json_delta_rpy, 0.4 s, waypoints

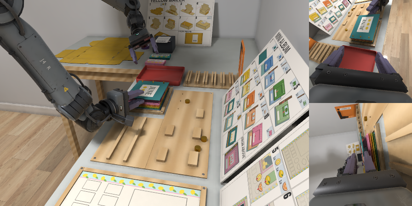R 186 -197 61, 90 41 -14, -10 -12 -99, 24. L 324 57 107, -14 -82 -55, -82 41 -40, 94. Base. Camera -50 -876 463, 34 79 -52, 90 -43 -5

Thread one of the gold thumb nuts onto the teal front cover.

{"right": {"position": {"x": 6.3, "y": -24.8, "z": 23.2}, "rotation": {"roll": -8.3, "pitch": 7.5, "yaw": 5.0}, "grip": 0.34}, "left": {"position": {"x": 0.2, "y": 0.1, "z": 0.1}}}
